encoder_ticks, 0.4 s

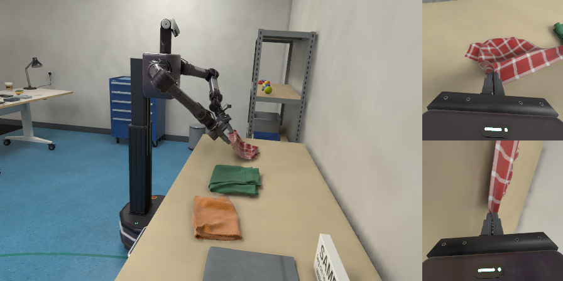R joints 83 70 -124 119 -4 -32 -5, 503 -216 916, 68 22 -69, 62 32 72, 2. L joints 78 42 -114 113 -17 -43 109, 507 43 912, 63 -31 -71, -42 -91 3, 2. Torso joints 795. Base. Camera 584 -1842 1417, -11 95 -29, 99 13 6
2993,2847,636,3406,2008,1683,1986,2,2937,2523,750,3334,1852,1555,3286,2,795,0,0,2048

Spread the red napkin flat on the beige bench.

2903,2863,639,3413,2096,1677,1920,0,2894,2497,725,3344,1878,1477,3298,0,795,0,0,2048
